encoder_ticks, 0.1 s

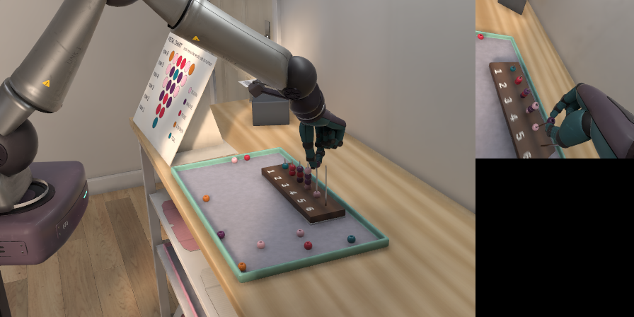R joints -5 41 10 84 38 35 -75, 612 210 112, 0 0 -100, 52 86 0, 3, tips 15 35 123, 16 60 124, 7 45 62, -10 43 56, -22 42 51. Torso joints 689. Camera 521 -921 598, -6 92 -39, 100 4 -5
1991,2515,2159,3007,2475,2444,1189,3,15,35,123,16,60,124,7,45,62,-10,43,56,-22,42,51,689

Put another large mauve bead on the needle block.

2000,2539,2172,3013,2483,2418,1166,0,16,40,122,16,54,122,7,45,62,-11,43,55,-22,42,50,689
